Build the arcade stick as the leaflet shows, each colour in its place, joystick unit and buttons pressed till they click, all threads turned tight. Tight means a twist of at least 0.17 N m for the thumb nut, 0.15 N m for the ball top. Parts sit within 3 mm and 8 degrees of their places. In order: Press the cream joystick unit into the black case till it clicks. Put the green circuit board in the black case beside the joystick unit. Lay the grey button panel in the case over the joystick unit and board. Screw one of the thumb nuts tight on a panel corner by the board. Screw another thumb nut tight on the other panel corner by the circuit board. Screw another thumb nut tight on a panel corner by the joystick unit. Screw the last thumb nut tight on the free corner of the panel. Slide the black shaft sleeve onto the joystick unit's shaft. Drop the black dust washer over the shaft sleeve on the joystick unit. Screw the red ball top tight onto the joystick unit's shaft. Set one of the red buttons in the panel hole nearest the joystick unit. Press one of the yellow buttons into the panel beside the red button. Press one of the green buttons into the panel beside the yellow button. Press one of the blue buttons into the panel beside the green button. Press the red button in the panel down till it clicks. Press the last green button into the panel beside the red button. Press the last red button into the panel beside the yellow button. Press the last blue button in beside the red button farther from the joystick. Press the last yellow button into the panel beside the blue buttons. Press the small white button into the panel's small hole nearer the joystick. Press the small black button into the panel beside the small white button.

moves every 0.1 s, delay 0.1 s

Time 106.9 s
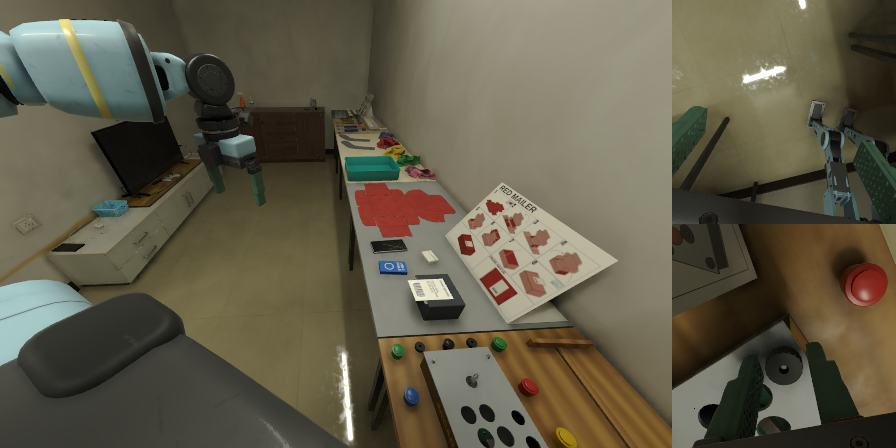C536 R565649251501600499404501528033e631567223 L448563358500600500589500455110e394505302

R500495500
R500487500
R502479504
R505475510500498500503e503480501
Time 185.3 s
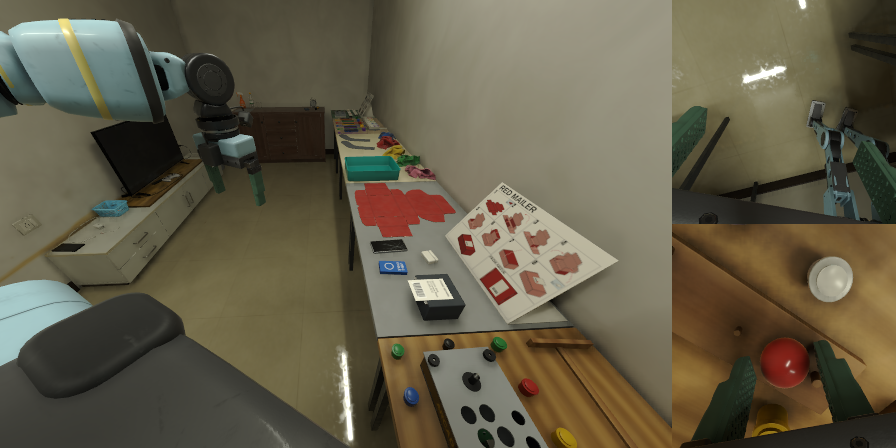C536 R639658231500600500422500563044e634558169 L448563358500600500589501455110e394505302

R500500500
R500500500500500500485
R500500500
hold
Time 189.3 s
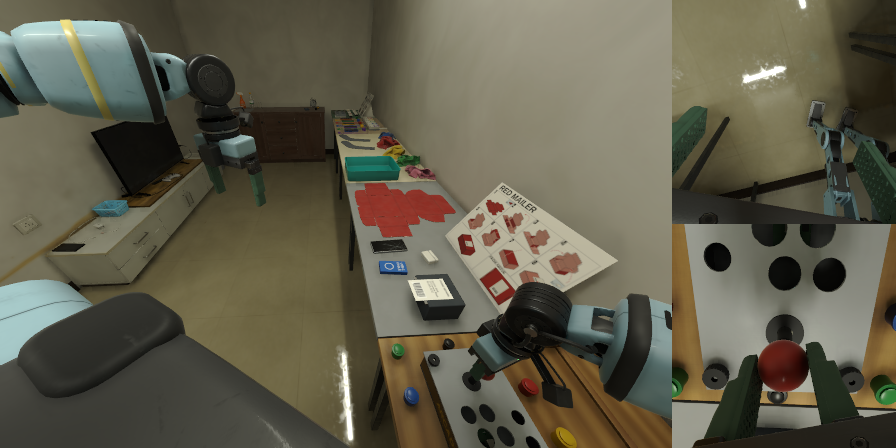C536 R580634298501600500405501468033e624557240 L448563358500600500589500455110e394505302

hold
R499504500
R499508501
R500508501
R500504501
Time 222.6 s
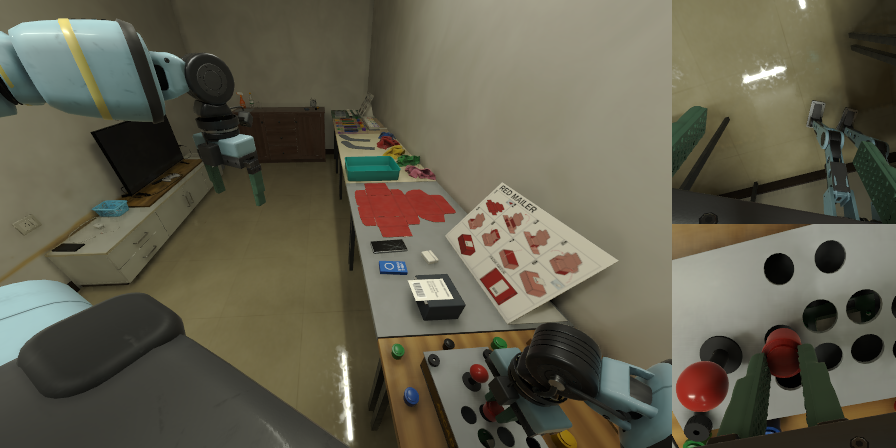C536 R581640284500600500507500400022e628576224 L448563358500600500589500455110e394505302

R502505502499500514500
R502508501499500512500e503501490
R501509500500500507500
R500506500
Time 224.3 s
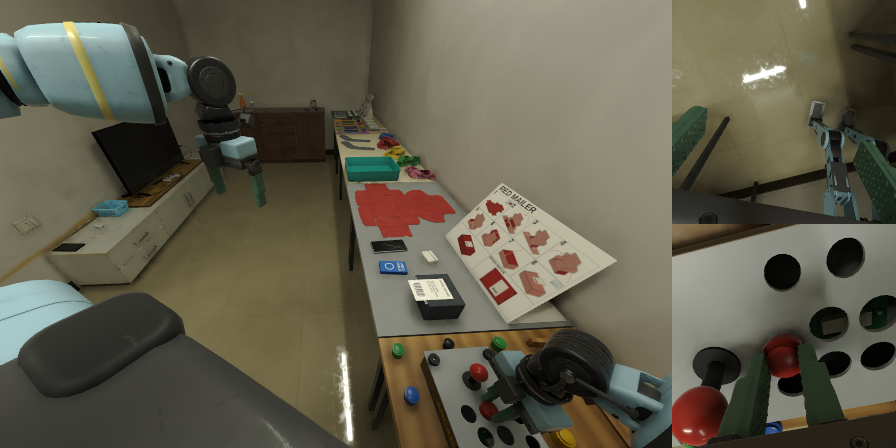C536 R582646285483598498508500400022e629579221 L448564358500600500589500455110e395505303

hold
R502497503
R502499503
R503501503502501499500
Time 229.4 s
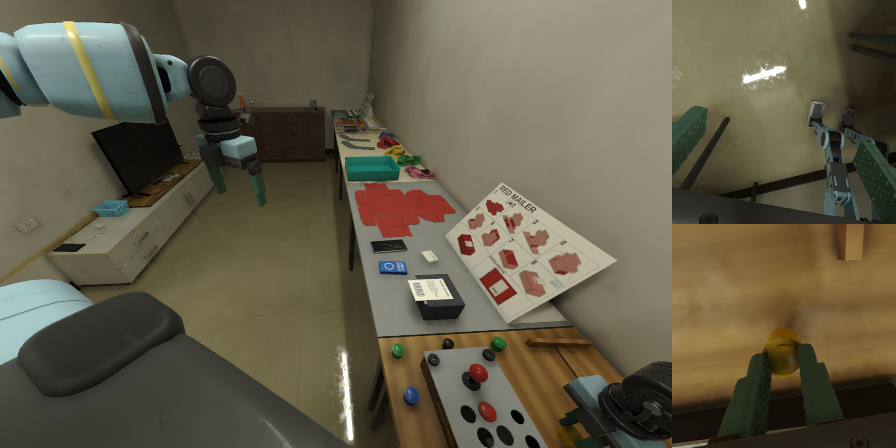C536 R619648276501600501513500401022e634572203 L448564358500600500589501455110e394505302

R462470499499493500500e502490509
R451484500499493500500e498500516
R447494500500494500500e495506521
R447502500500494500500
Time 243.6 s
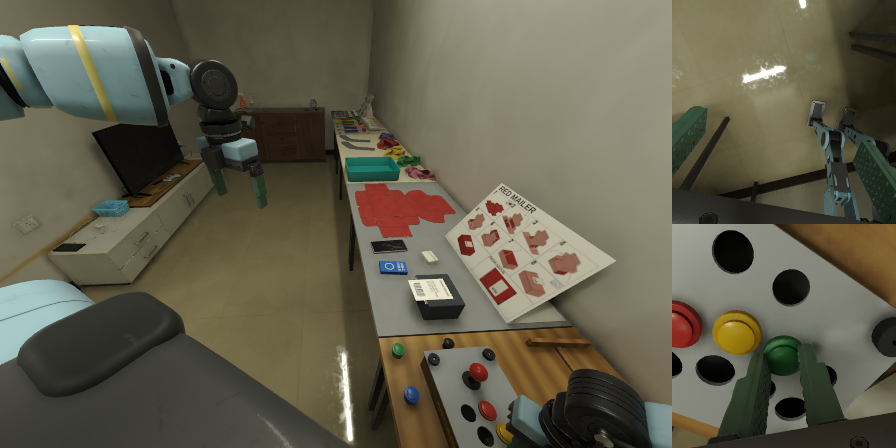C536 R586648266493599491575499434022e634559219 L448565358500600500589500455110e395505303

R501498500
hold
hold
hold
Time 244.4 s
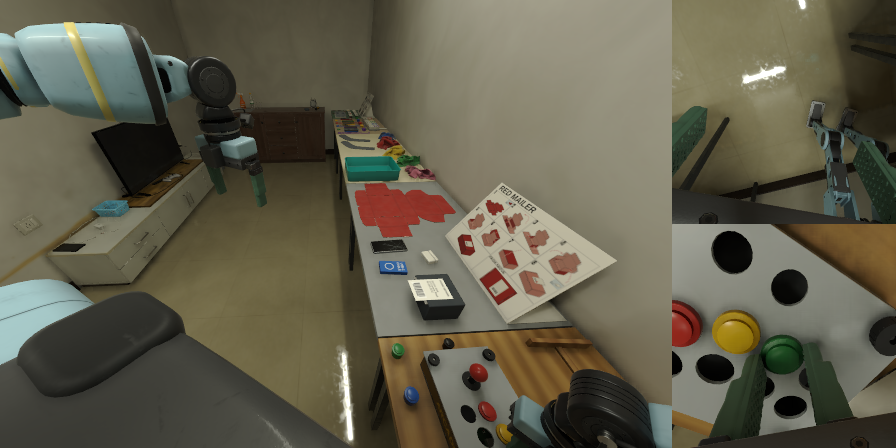C536 R586647266492599490575499434029e634559219 L448564358500600500589500455110e394505303

R518481491
R534486481500499500500e510487463
R543493475e509490454
R546498473501499500505e505495451
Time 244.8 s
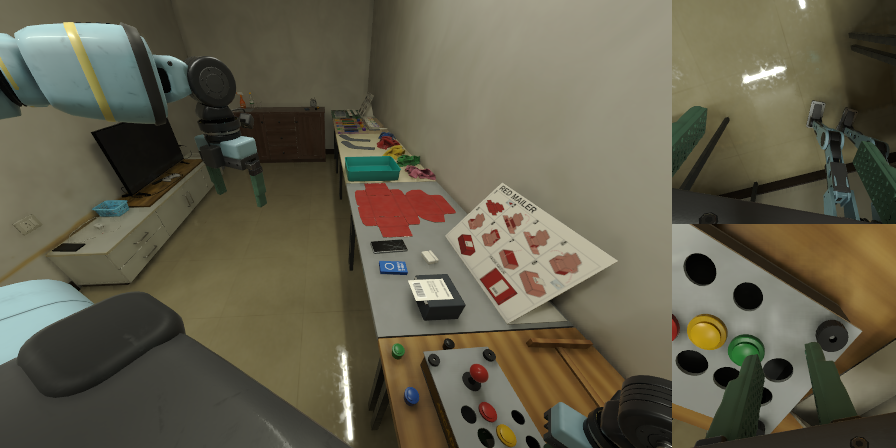C536 R596640260493599491576500435032e637554209 L448564358500600500589500455110e394505302

R544500469e502497449
R540501464500499499500e499499449
R534501458e495501446
R528500455501500499505e490502444
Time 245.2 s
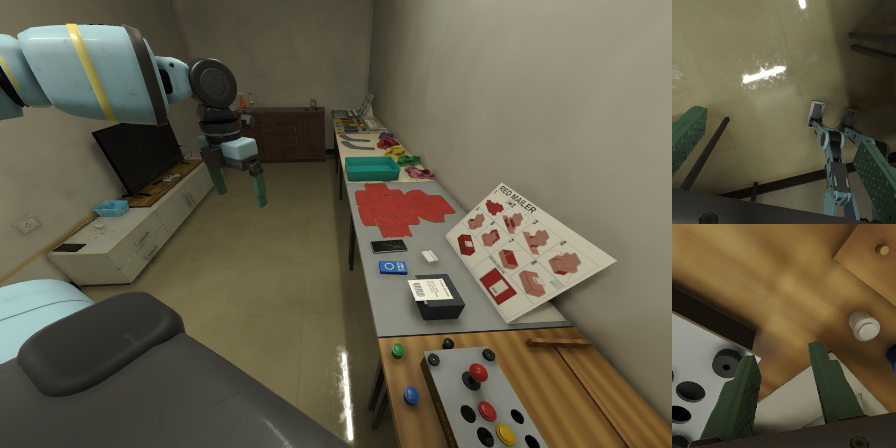C536 R614640246493599492577500436037e638553186 L448564358500600500589500455110e395505303

R521501450
R516503448500499499500
R512506451
R510512457500499499504e480502459
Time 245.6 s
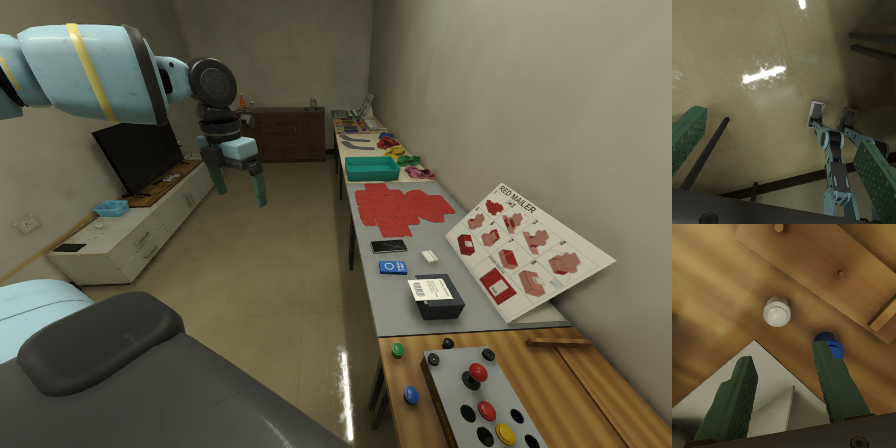C536 R623641224494600493577500436042e631554161 L448564359500600500589500455110e395505303

R507516471
R503516485
R502509496501500500500
R500504499
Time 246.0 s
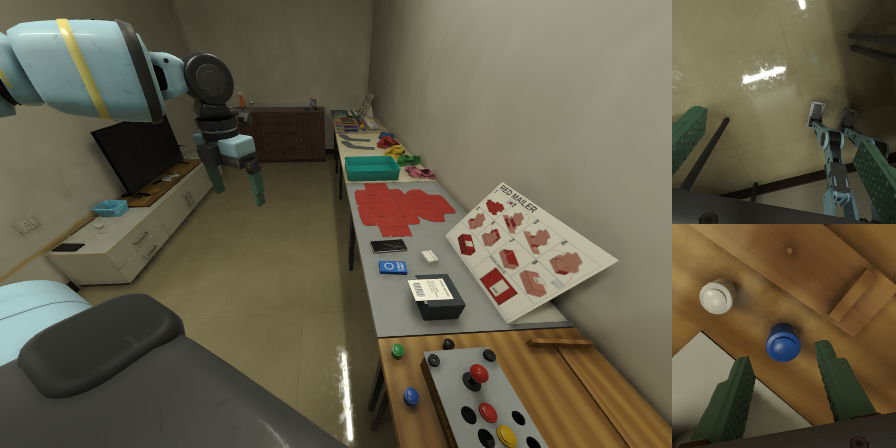C536 R625645212495600493578500437046e625553149 L448563358500600501589500455110e394505302

R500501500
hold
R499502500499500500488
R495510497
R491518494500500500486
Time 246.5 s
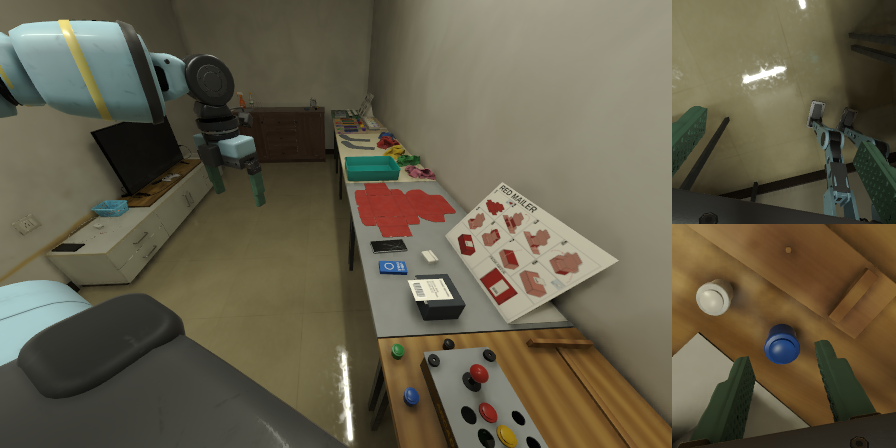C536 R624647212494600493577500437042e625553150 L448563358500600500589500455110e394505302

R492521494500500500500
R496520497
R499512499
R500504500
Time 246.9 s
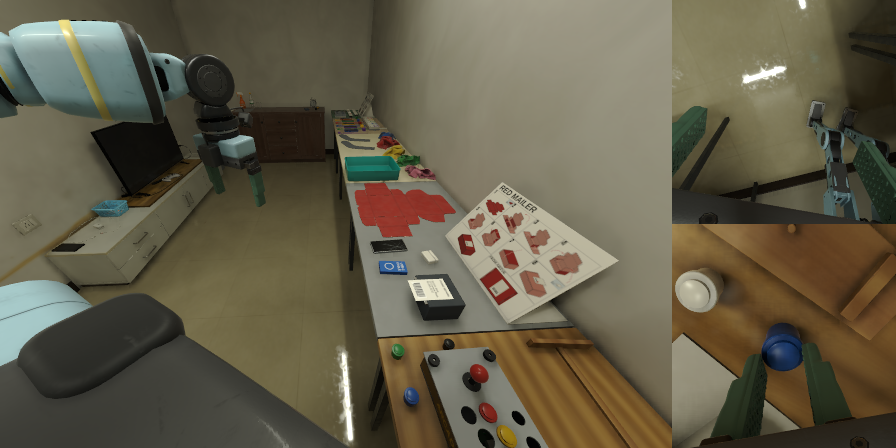C536 R622655210494600493578500437028e627554153 L448563358500600500589500455110e394505302

hold
R500502500500500500484
hold
hold
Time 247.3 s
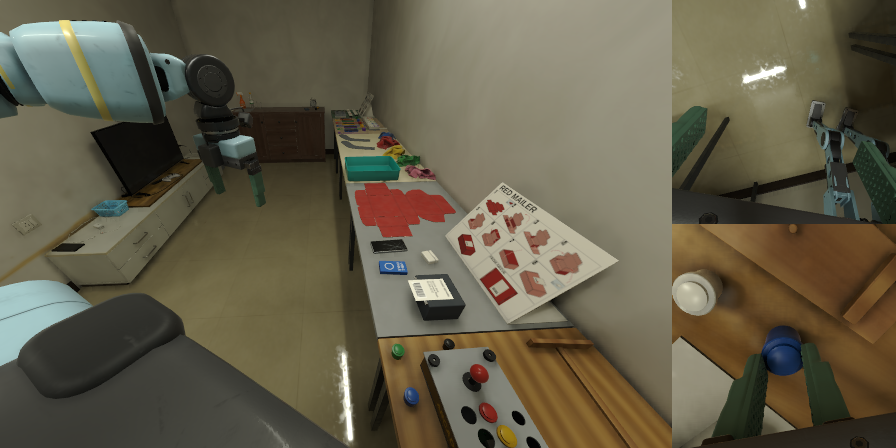C536 R622655210495600493578500437023e628554153 L448563358500600500589500455110e394505302

hold
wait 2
R500492500500499501500
R500480500500498500500
R501465500500495500500
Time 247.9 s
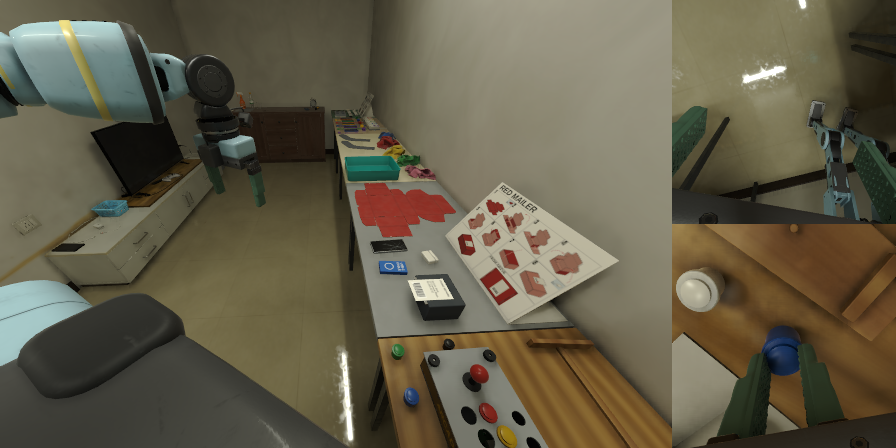C536 R622653210494600493578500438022e627553152 L448563358500600500589501455110e394505302

R501456503500491500500
R501457516500488500500
R503464531500486500500
R505477545500487500500
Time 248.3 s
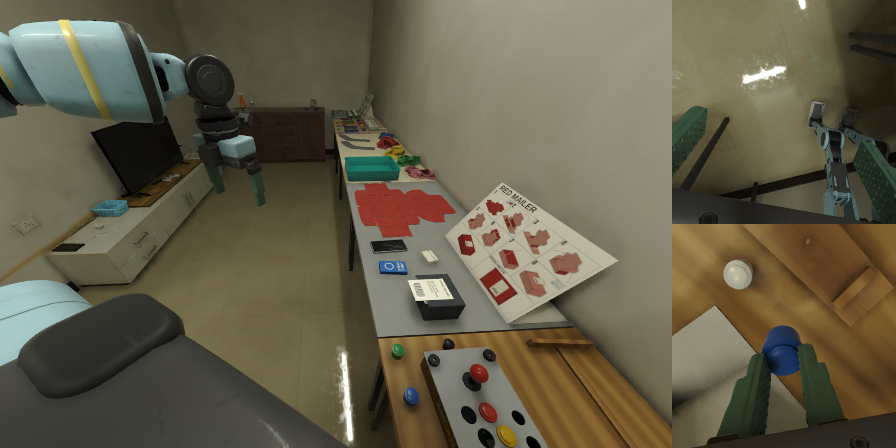C536 R622635215496600493586500450022e624552147 L448563358500600501589500455110e394505302

R505489551499489500500
R502496554500489500500e523500555
R496499553501488500500e518498556
R483500548501487499500
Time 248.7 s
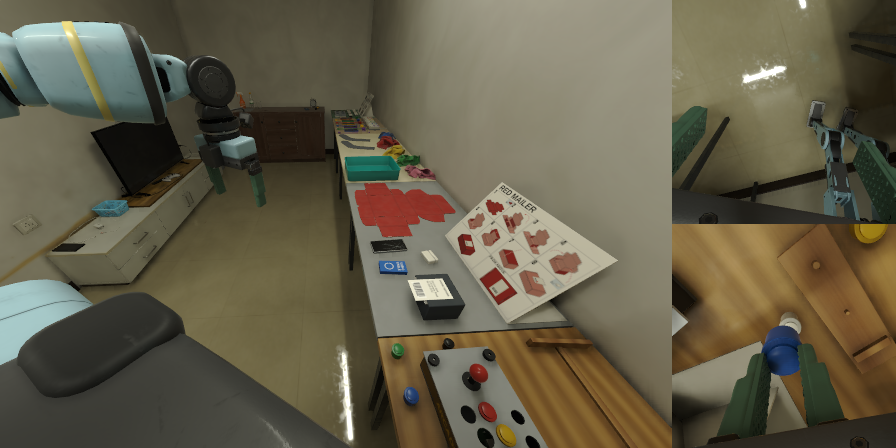C536 R624631238497600492594500466022e633553167 L448564358500600501589501455110e394505303

R471501540500487499500
R459499529500487500500
R451500518500488500500
R448501510500491500500
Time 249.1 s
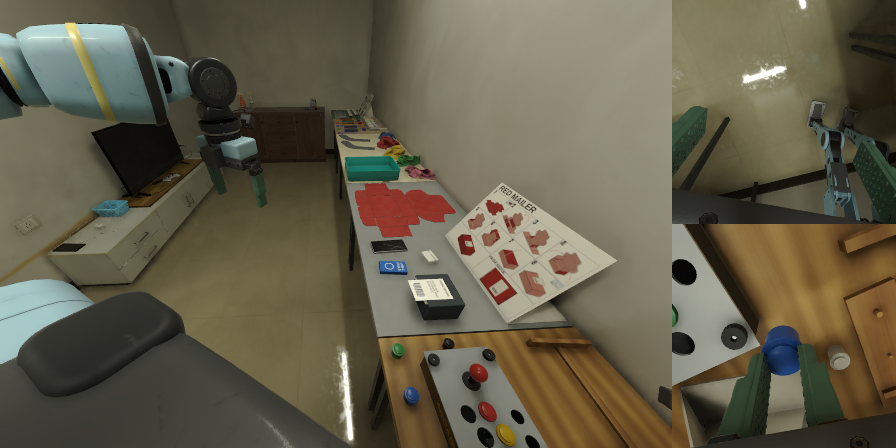C536 R610631253500600491599499486022e638553189 L448564358500600500589501455110e394505303

R448503506500492501500e498503537
R453509504500490501500
R461515504500488500500
R477519502499491500500
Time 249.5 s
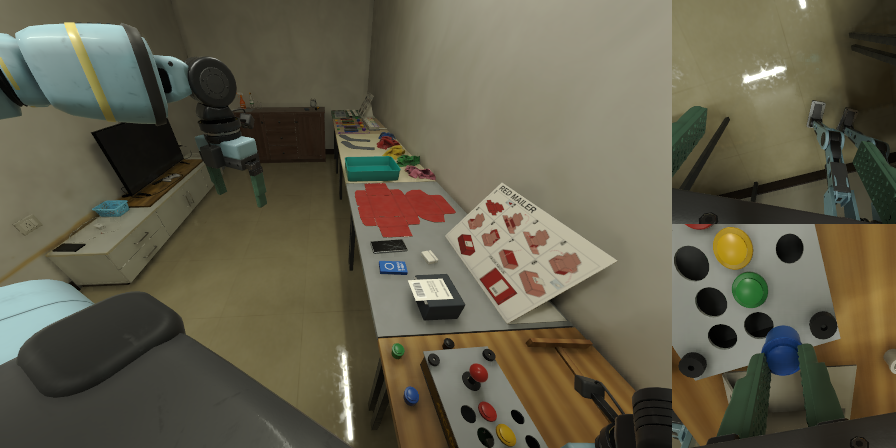C536 R588634256501600491600499501022e637555205 L448564358500600500589501455110e395505303

R493520500500496501500
R500513500
R501504499500500500500
hold
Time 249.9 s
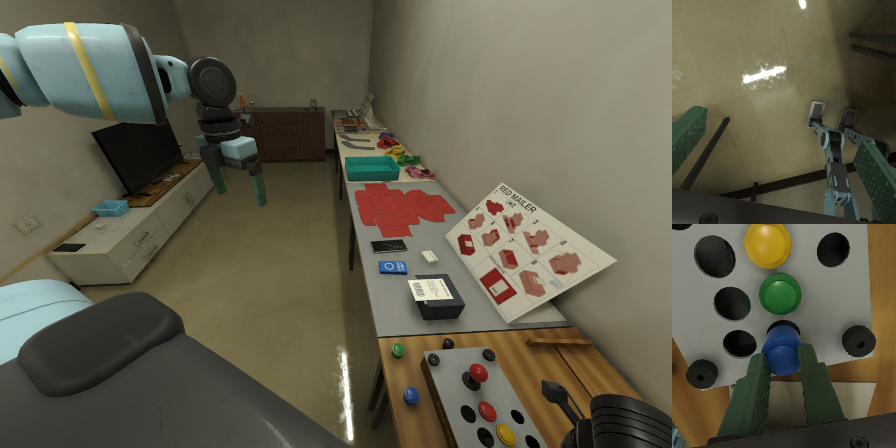C536 R584641257501600491600500507022e635560211 L448564358500600500589501455110e394505303

hold
R500504501501500500500
R501507500
R501508499
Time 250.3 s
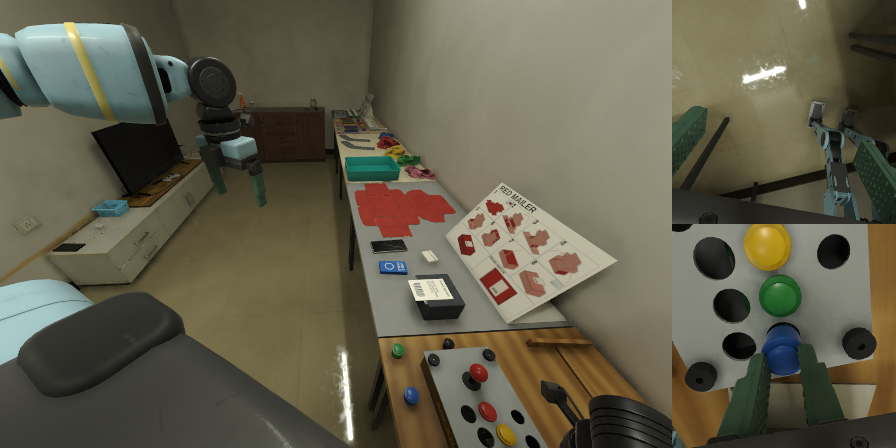C536 R585642257501600492600499507022e635560211 L448564358500600500589500455110e394505303

R500507500
hold
hold
R500500500
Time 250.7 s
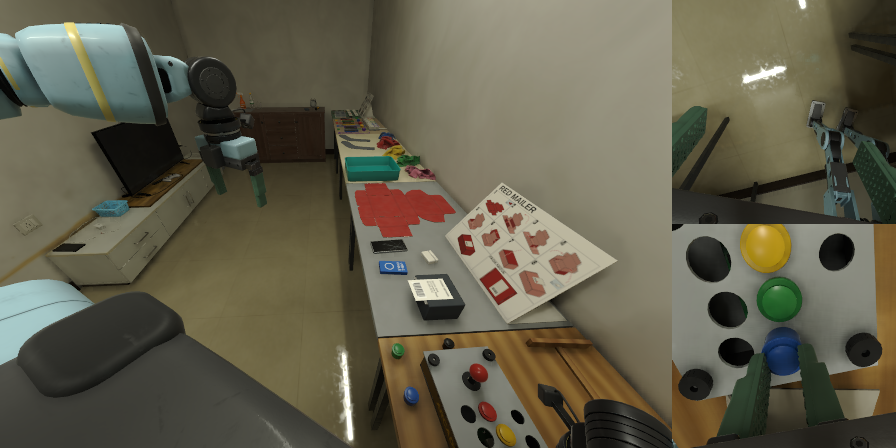C536 R585644257501600492600499507022e635562212 L448564358500600500589500455110e394505303

hold
R500501500
R500507500
R500514500
R500516500
R500514500
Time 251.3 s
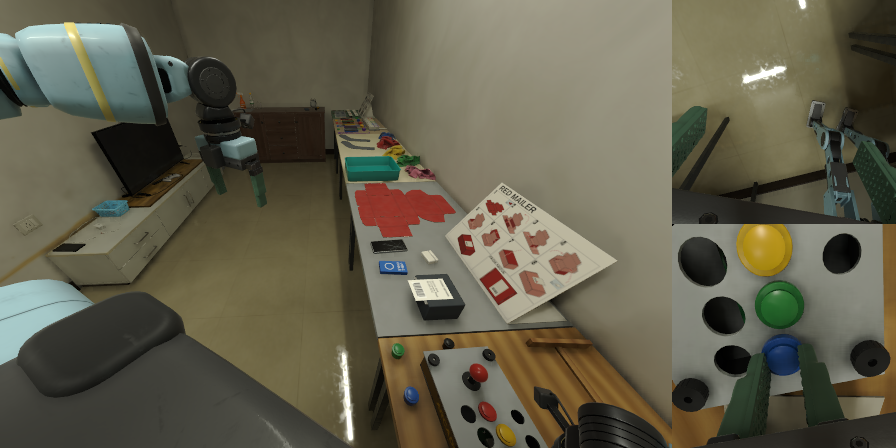C536 R585648257501600492600499507022e635563212 L448564358500600500589500455110e394505303

R500515500501500500500e498504504
R500519500
R500514500
R501501502500500500500
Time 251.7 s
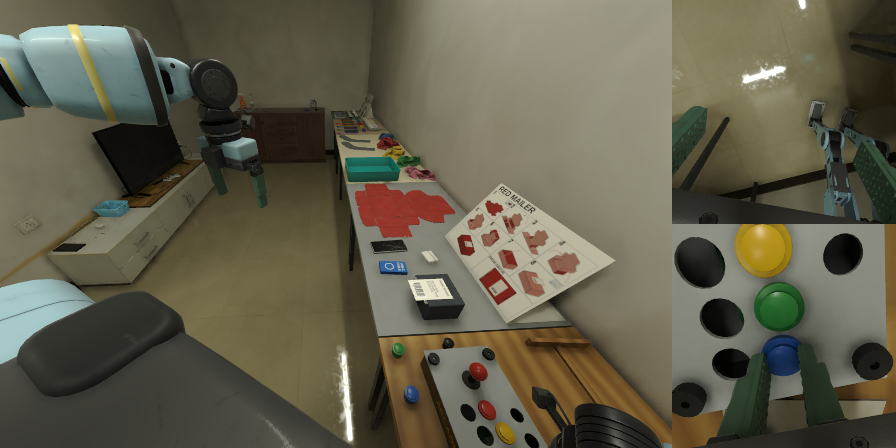C536 R586649258502600493600498507022e635563214 L448564359500600500589500455110e395505304

hold
R501501502
hold
hold
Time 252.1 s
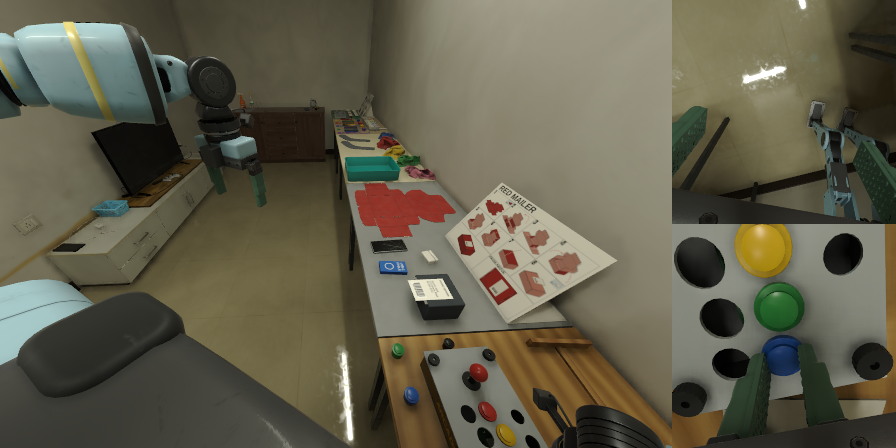C536 R585648257502600492600499507022e635563213 L448564358500600501589500455110e395505303

R501499502
R501498502
hold
hold
R501499502500500500510
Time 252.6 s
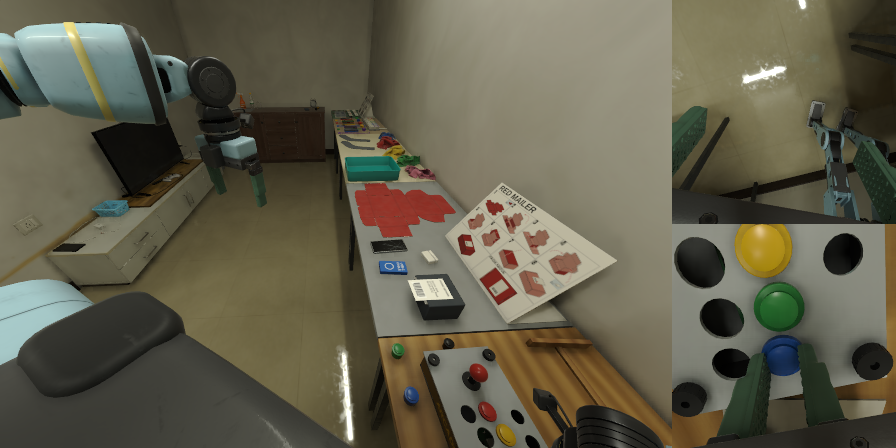C536 R585648257502600492600499507022e635563212 L448564358500600500589500455110e394505303

R501500502500500500508
R501493502
R500485504501499501505
R497482517502499501500
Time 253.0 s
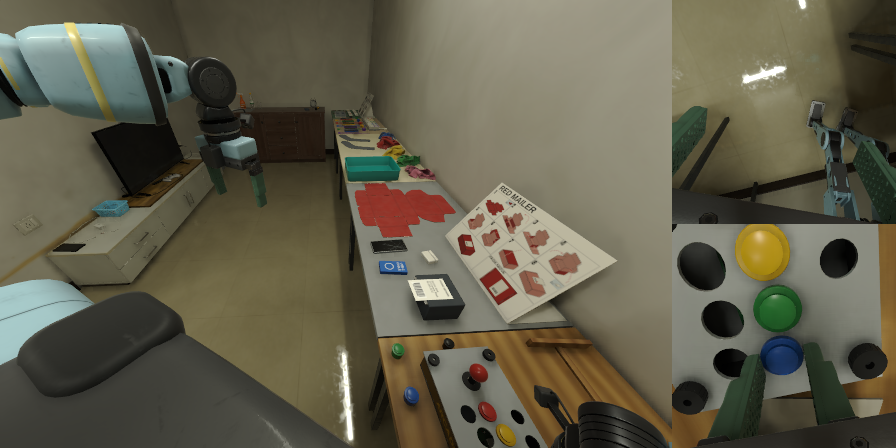C536 R585647257502600492600499507030e635563212 L448564358500600500589500455110e394505303

R495485531503499500504
R494487541e491493530
R494488545502499501504e489493533
R493491543502499501500
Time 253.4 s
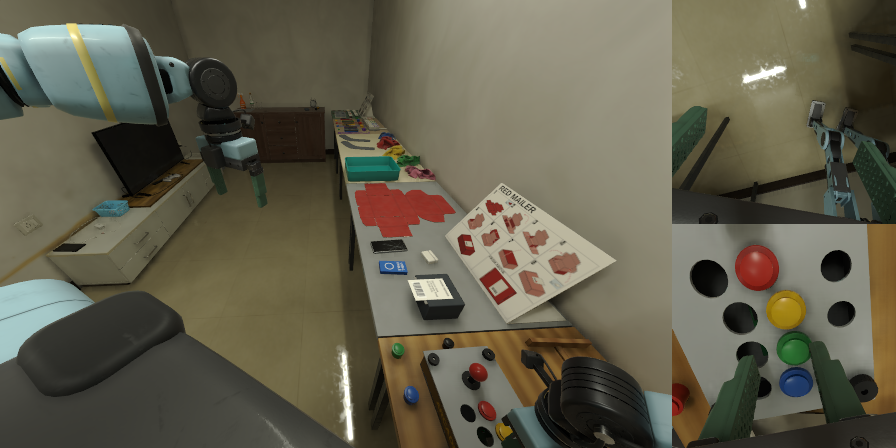C536 R583640272501600496600499508042e633560220 L448564359500600501589501455110e395505303

R494496537502499501503
R496499528503499500500
R498505517503499500500
R499505508
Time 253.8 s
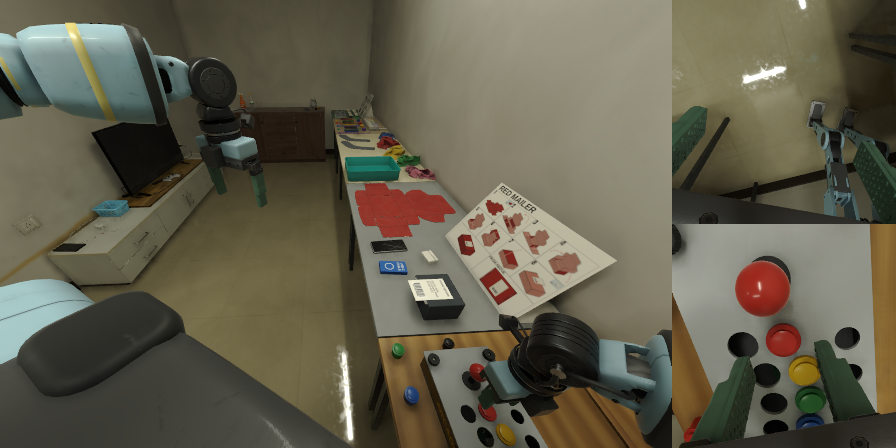C536 R581638287500600499600500510045e629560231 L448564358500600500589501455110e395505303

hold
hold
hold
hold
R500511494500500500488
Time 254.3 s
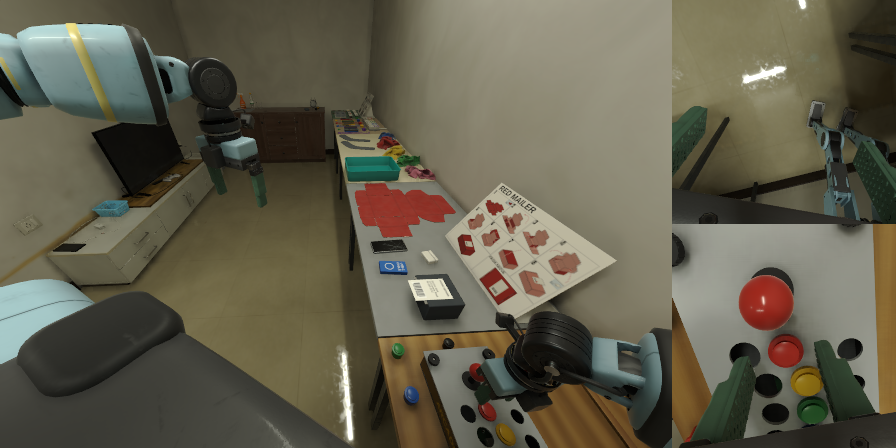C536 R581639288500600500599500510045e628560232 L448564358500600500589500455110e395505303

R500521489500500500483
R501523491
R501520496
R500513499
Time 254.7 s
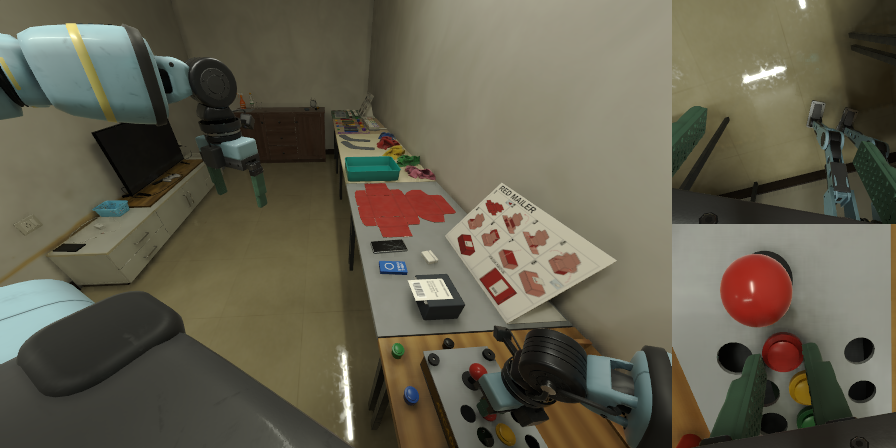C536 R581647285500600500599500510028e628564231 L448564358500600500589500455110e395505303

hold
R500502500500500500484
hold
hold
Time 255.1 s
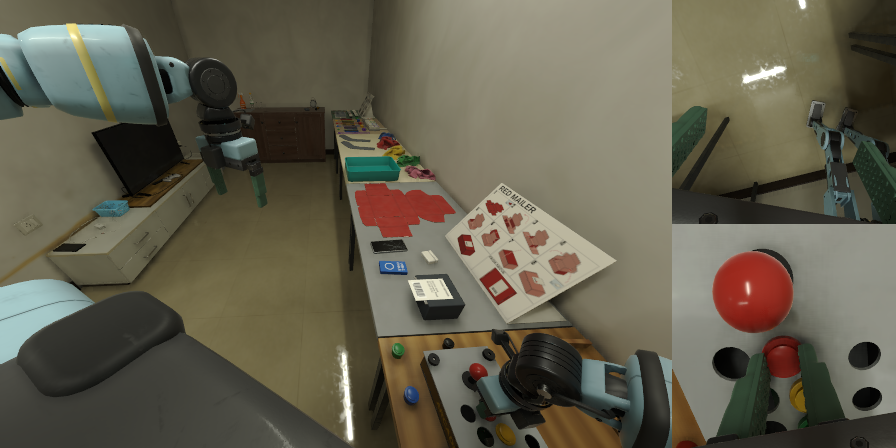C536 R581649285500600500599500510022e628566231 L448564359500600500589500455110e395505303

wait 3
R500507500
R500512500
R500517500
R500520500e497507503
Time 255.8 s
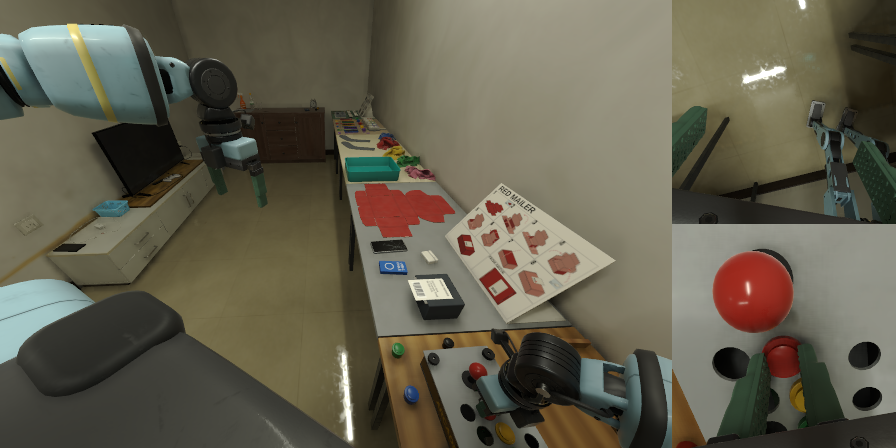C536 R581649285500600501599500510022e628566232 L448564359500600501589500455110e395505303

R500515500499500501500
R500508499
R500503499
R500498500
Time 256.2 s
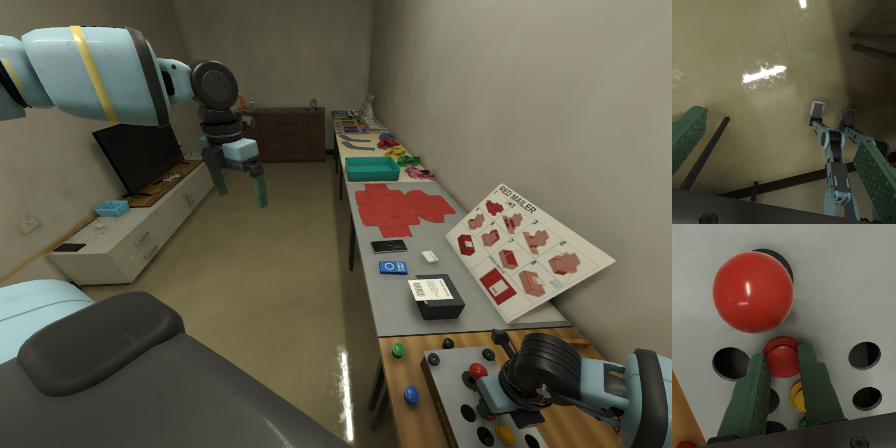C536 R581649285500600500599500510022e628565231 L448565359499600500589501455110e395505303

R500497500
hold
hold
hold
